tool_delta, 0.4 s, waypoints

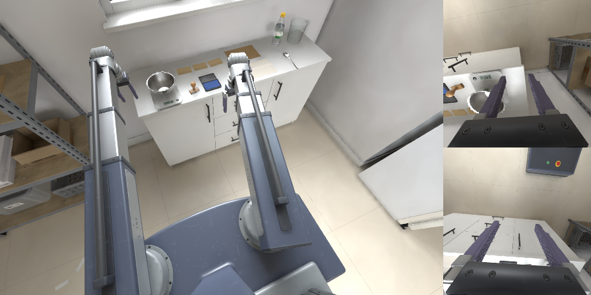R 58 683 610, 0 100 0, -92 0 -39, 80. L -445 681 668, -2 99 10, -94 2 -34, 50. Camera 879, 0 87 50, 100 0 0

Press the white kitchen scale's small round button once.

R500500500 L458404494504475514451
